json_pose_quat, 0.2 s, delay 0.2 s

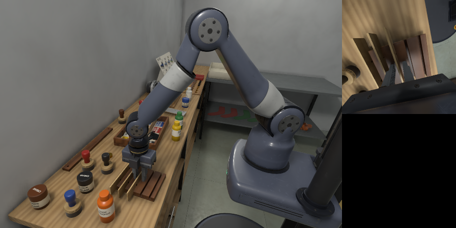R 476 179 34, 0 -1 -100, -100 -4 0, 22. Base. Camera 209 639 564, 29 -84 -45, -94 -35 5
{"arm": {"position": [0.476, 0.179, 0.034], "rotation": [0.005, 0.721, -0.693, 0.003], "gripper": 0.022}, "base": [0.000, 0.000, 0.000]}

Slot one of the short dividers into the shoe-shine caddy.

{"arm": {"gripper": 0.000}}
